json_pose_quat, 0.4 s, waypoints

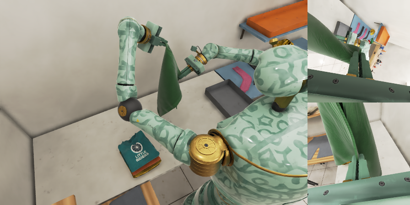R 520 41 1203, -2 90 -43, 100 2 0, 3. L 527 130 1430, 20 -77 -61, 15 -59 79, 4. Base. Camera -164 470 1914, 62 -24 -75, -42 -90 -6
{"right": {"position": [0.520, 0.041, 1.203], "rotation": [0.385, -0.591, -0.603, -0.374], "gripper": 0.003}, "left": {"position": [0.527, 0.130, 1.430], "rotation": [0.438, 0.890, 0.113, 0.059], "gripper": 0.004}, "base": [0.000, 0.000, 0.000]}

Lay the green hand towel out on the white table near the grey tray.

{"right": {"position": [0.521, 0.038, 1.204], "rotation": [0.379, -0.593, -0.603, -0.375], "gripper": 0.000}, "left": {"position": [0.528, 0.130, 1.430], "rotation": [0.438, 0.889, 0.117, 0.060], "gripper": 0.006}}
